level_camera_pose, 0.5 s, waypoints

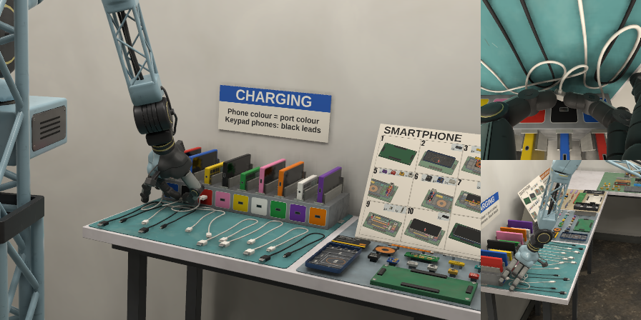R -135 469 1759, 24 86 44, -86 -2 51, 8, tips 0 -18 159, 30 106 171, 0 14 161, -30 102 173. Camera 495, 1 20 98, 100 -5 0
R466617690524586544414498551008t500500500i500500500m500500500r500500500

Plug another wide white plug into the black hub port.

R465615687524586544414498551000t500505497i500490505m500493497r500493503
